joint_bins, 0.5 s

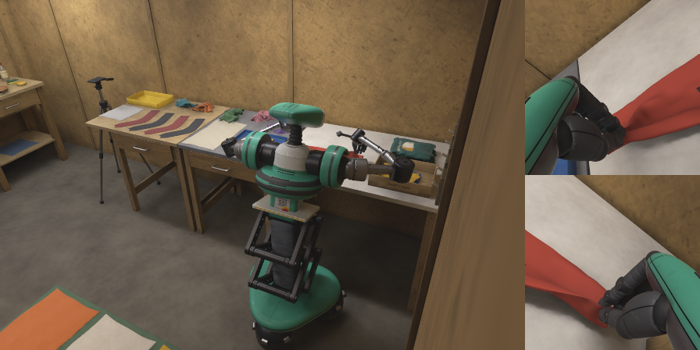R joints 88 66 -70 127 47 -68 63, 556 -176 82, 19 8 -98, 98 5 19, 0, tips 16 40 124, 22 51 126, 4 47 125, -12 47 122, -28 49 110. L joints 63 57 -42 127 42 -79 53, 553 172 85, 19 -7 -98, -98 5 -19, 0, tips 13 -42 125, 20 -48 125, 4 -53 127, -12 -47 121, -28 -49 109. Torso joints 142. Base. Camera -1386 -655 1164, 74 42 -53, 46 -88 -5

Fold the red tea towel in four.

95 154 115 166 61 146 169 1 128 128 128 128 128 128 128 128 128 128 128 128 128 128 128 81 161 125 167 76 160 168 0 128 128 128 128 128 128 128 128 128 128 128 128 128 128 128 128 128 128 128
